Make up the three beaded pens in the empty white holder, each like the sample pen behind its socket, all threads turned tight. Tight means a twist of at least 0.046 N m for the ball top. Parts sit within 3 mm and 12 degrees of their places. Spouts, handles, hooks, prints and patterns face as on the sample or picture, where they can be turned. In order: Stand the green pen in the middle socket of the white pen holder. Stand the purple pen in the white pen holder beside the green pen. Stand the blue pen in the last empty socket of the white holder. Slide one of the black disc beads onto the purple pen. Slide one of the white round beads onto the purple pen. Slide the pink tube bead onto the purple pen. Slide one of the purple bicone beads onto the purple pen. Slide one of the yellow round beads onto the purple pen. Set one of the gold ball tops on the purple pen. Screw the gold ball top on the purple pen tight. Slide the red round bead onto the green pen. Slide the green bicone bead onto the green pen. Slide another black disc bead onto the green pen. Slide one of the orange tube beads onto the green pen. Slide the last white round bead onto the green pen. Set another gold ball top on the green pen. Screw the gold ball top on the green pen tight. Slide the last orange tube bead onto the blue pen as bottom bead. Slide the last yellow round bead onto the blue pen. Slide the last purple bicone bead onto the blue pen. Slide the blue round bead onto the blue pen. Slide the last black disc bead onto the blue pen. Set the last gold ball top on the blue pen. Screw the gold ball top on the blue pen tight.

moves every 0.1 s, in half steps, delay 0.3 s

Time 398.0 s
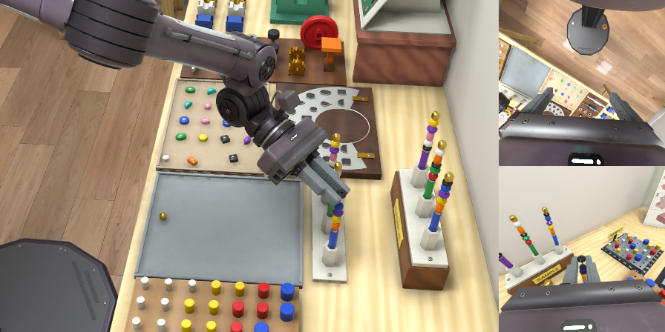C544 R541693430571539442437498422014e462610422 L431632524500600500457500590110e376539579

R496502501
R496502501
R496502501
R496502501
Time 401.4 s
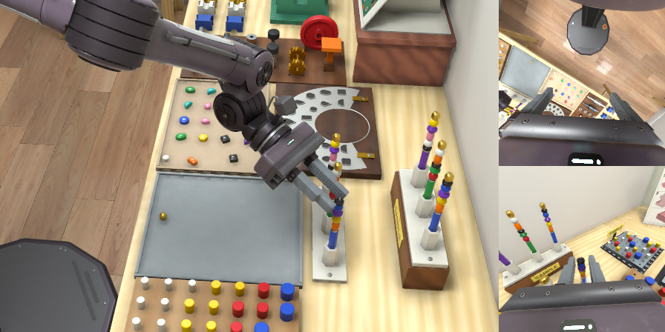C544 R538694431571539442438498422025e461612421 L431632524500600500457500590110e376539579

R462504521512514499500e540458573
R467500510512520497500e541442587
R469500501513524495500e527454574
R466506502518526496500e516470552
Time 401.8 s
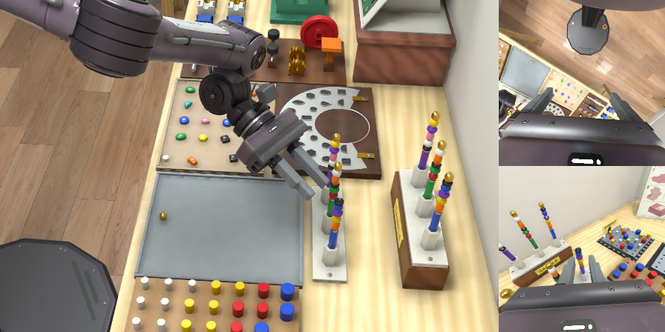C544 R529694437566544440431505428025e466610429 L431632524500600500457500590110e376539579

R460512503520530497500e510480541
R458514504522530497500e507486529
R458514506521530495500e505492521
R459514510521530495500e503496514
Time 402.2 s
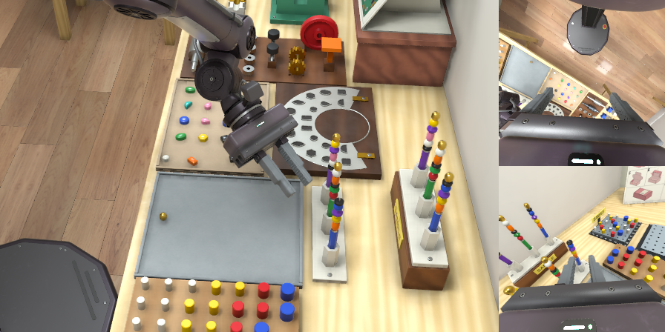C544 R523695437557549434420514441025e470602442 L431632524500600500457500590110e376539579

R459516510522530497500e501498504
R459516510522528497500e499500494
R459514510522528497500e497500488
R461514507522530497500
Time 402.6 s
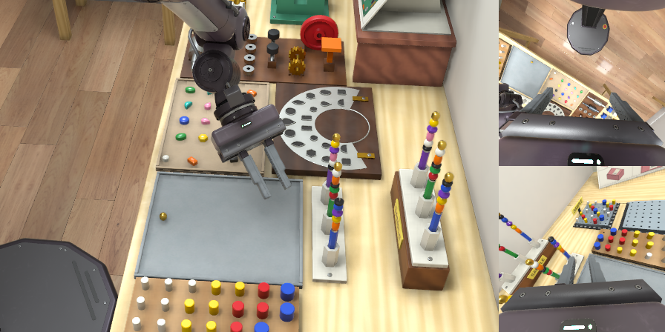C544 R513700439541560431409526468025e470601444 L431632524500600500457500590110e377539579

R461514509522530497500
R459514510522528497500
R460514511522528497500
R460514511522530497500
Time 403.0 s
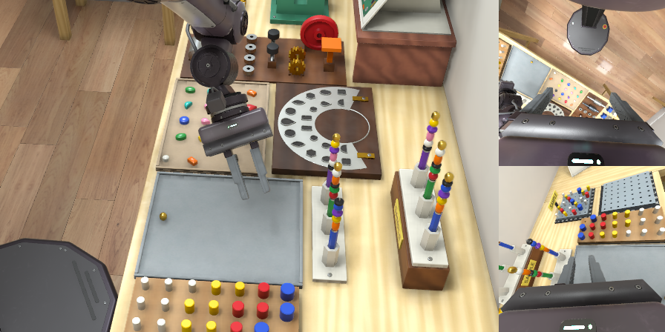C544 R506703440529569434405531490025e469601439 L431632524500600500457500590110e376540579

R460514511521530495500
R460516511521528495500
R460516511522528497500
R460514511522528497500
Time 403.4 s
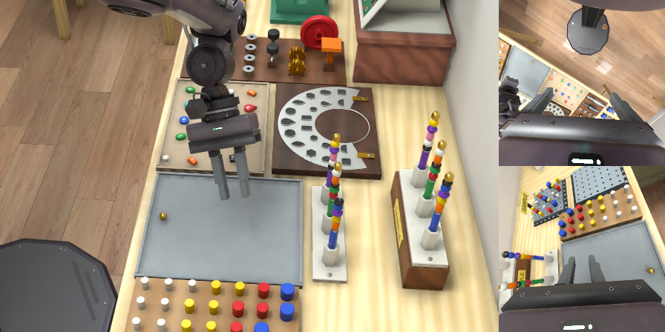C544 R496707443516580443408533520025e467602432 L431632524500600500457500590110e376540579

R461514511522530497500
R461514511522530497500
R462514513522528497500
R462514513522528497500
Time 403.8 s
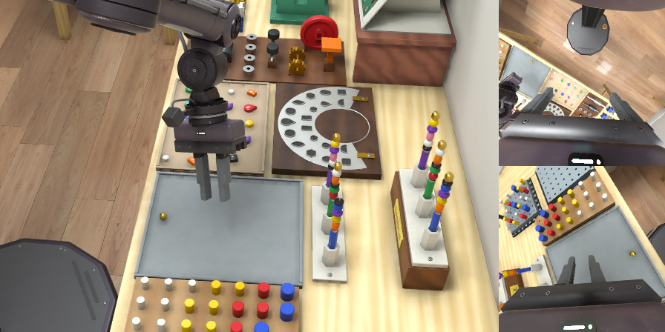C544 R489710445508588453415531543025e463603424 L431632524500600500457500590110e376540579

R462512515521530495500
R462512515521530495500
R462514513522528497500
R462514513522528497500
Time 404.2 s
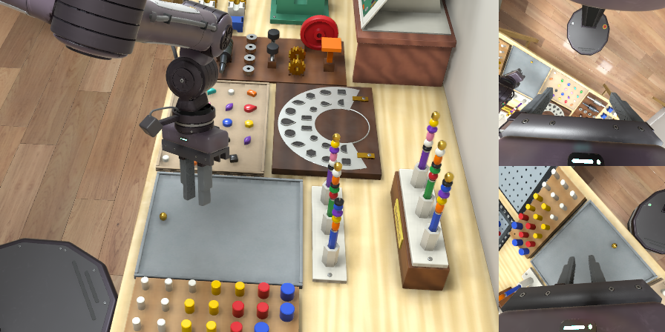C544 R481714448501595468428523565025e457605414 L431632524500600500457500590110e376540579

R462514513522528497500e457520457 Le503500497
R464518513522528497500e456518459
R466524512521528495500e460512468
R474526512518522496500
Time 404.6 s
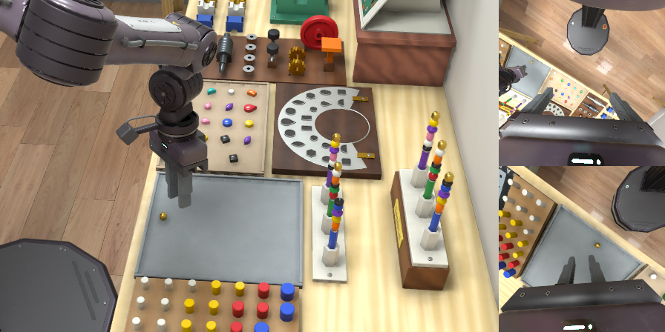C544 R472718451498599486448511584025e448609405 L431632524500600500457500590110e376540579

R481528506510514498500
R491520504506508499500
hold
hold
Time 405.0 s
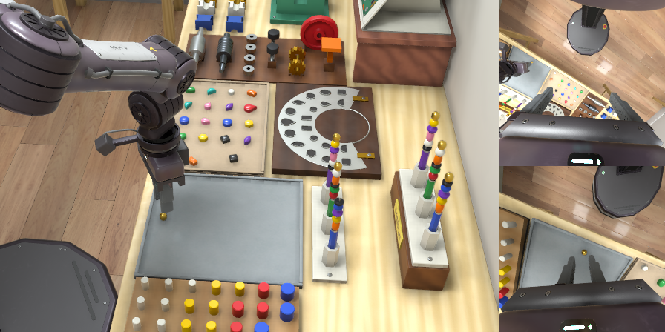C544 R467723453499600498462502592025e442610400 L431632524500600500457500590110e376540579

R496498501
hold
hold
hold
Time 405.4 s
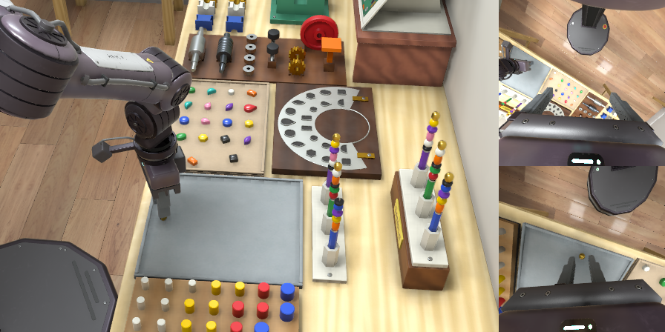C544 R467725453500600500464500593025e442611399 L431632524500600500457500590110e376540579

R498512500
R498524500
R498528500
R500526502e513512513
R498514500e505510505
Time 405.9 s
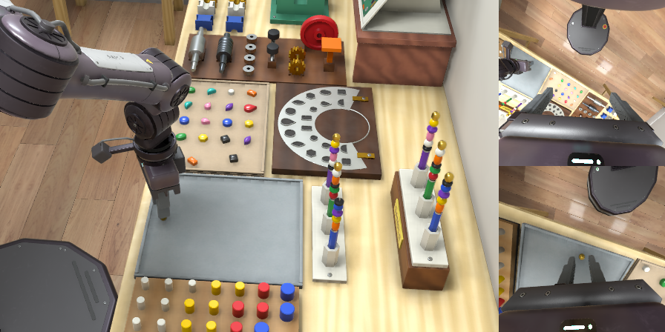C544 R466727453500600500464500593025e443611400 L431632524500600500457500590110e376540579

R496502501
hold
R498498500500500500482
hold
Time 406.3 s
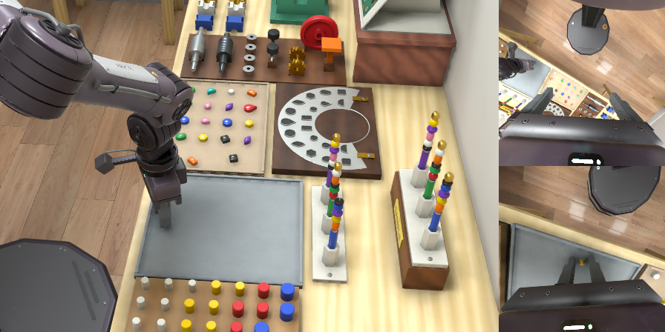C544 R467732453500600500464500593025e444613402 L431632524500600500457500590110e376540579

hold
hold
hold
hold
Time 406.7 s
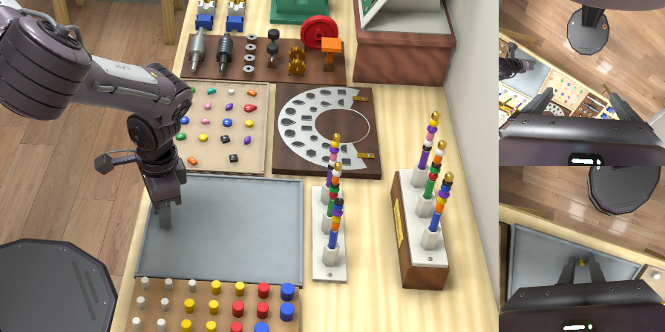C544 R467732453499600500464500593018e444613402 L431632524500600500457500590110e376540579

hold
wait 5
R496480501
R500460500500498500500
R517440494500492500500
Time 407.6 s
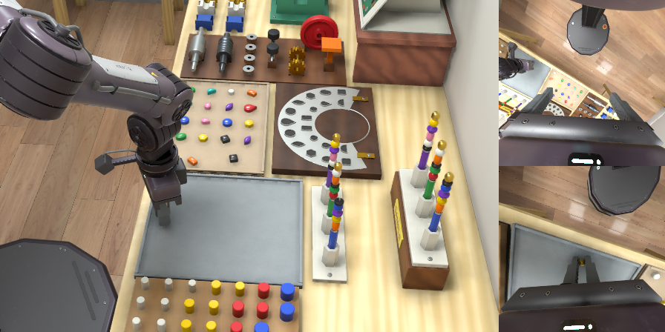C544 R467732453499600500464500593012e444613402 L431632524500600500457500590110e376540579

R535426490500484500500
R555434481498474500500
R570450475498466500500
R579456476500464500500
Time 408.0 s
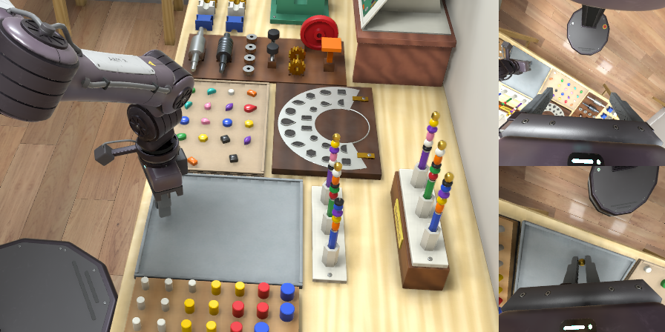C544 R471720452500600500458500591012e439610398 L431632524500600500457500590110e376540579

R579456476500464500500
R576456474500464498500
R576456474500464498500
R576456474500464500500
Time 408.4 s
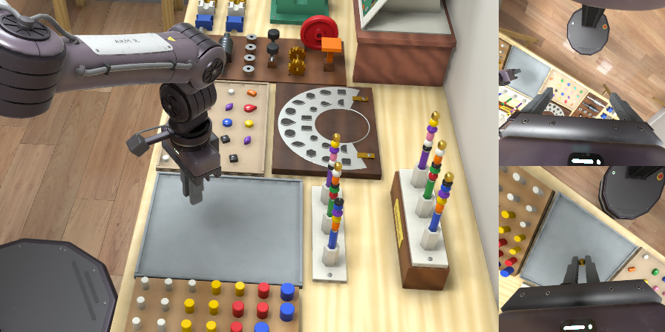C544 R488709446499600500435499576012e441609399 L431632524500600500457500590110e376540579

R577454476500464500500
R577456476498464499500e537482535
R576456474498464499500e540480540
R578456474500464498500e544480549
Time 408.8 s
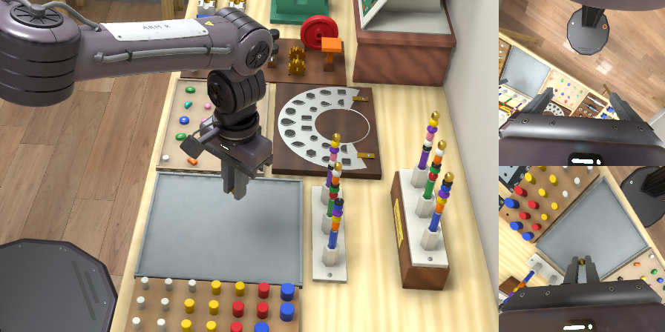C544 R503701441499600500419499558012e447607403 L431632524500600500457500590110e376540579

R577458476500464500500e548486557
R581466477500466500500e556492575
R579482478498468500500e561492593
R564490483498474499500e550492593
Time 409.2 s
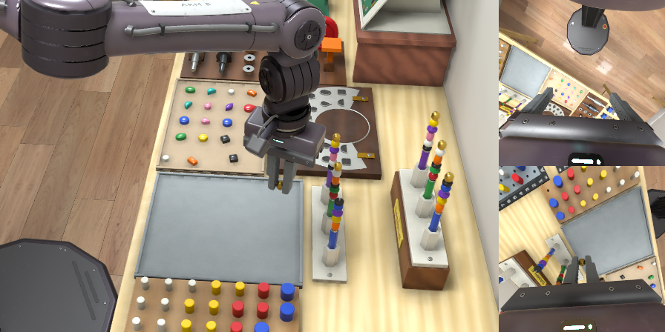C544 R522691435499600500406499534012e456603413 L431632524500600500457500590110e376539579

R545492492499484496500e534504574
R521494495499492496500
hold
R492498500500500500500
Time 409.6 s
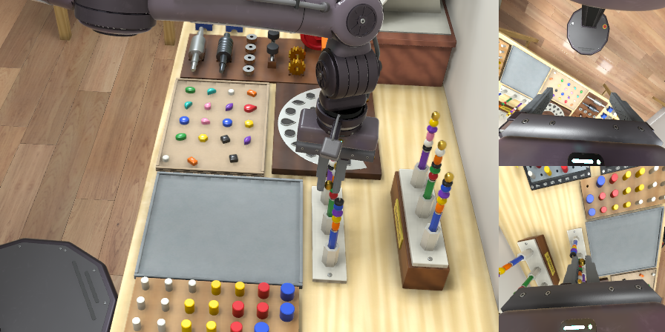C544 R539688431499600500401499511012e466602431 L431632524500600500457500590110e376540579

hold
R494498501
hold
hold
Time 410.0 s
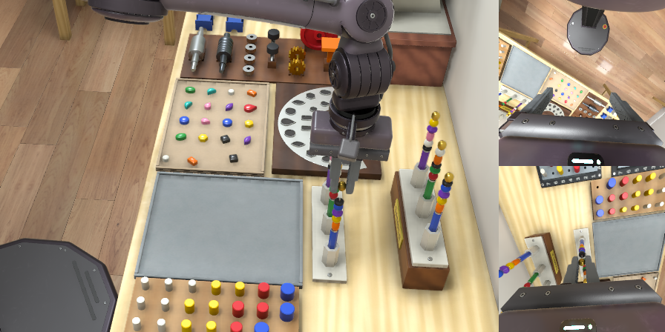C544 R540688431500600500401500510012e467602432 L431632524500600500457500590110e376540579

hold
hold
hold
hold
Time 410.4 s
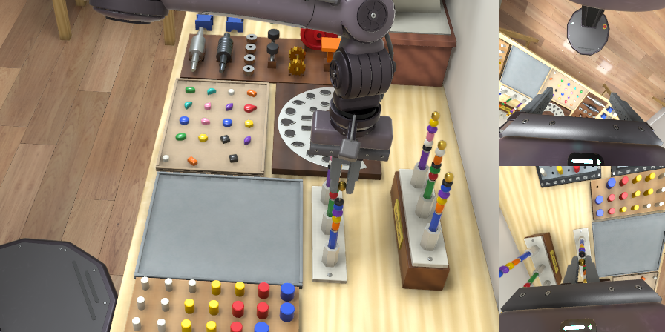C544 R540688431500600500401500510012e467602432 L431632524500600500457500590110e376540579

R492498502
hold
hold
hold
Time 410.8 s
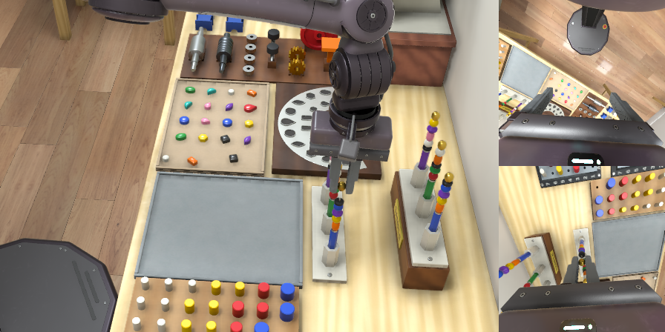C544 R540688431500600500401500510012e467602432 L431632524500600500457500590110e376540579

R494504499
R494510499
R494512501
R495512503
R494508501
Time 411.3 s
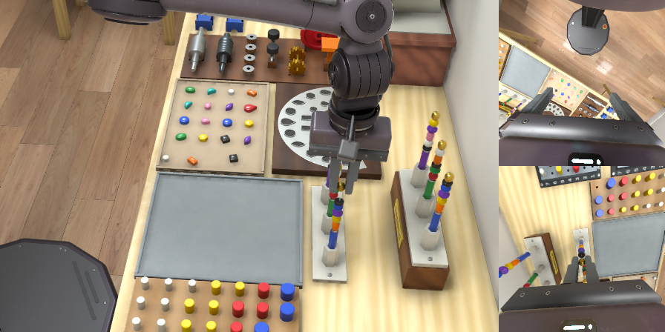C544 R539689430500600500401500510012e467603432 L431632524500600500457500590110e376540579

R494502501
hold
R494498501
hold
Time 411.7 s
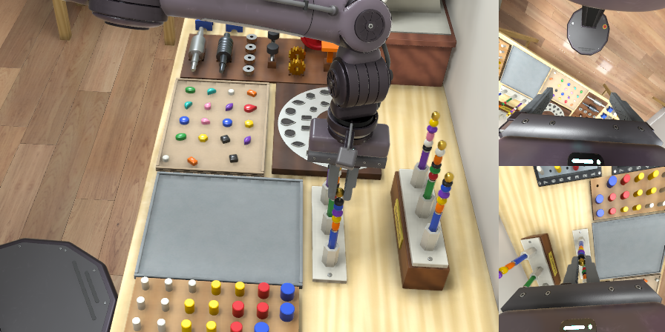C544 R540691430500600500401500510012e467604432 L431632524500600500457500590110e376540579

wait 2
R497498503
R497500503
R494504501
R494504499
R494502499
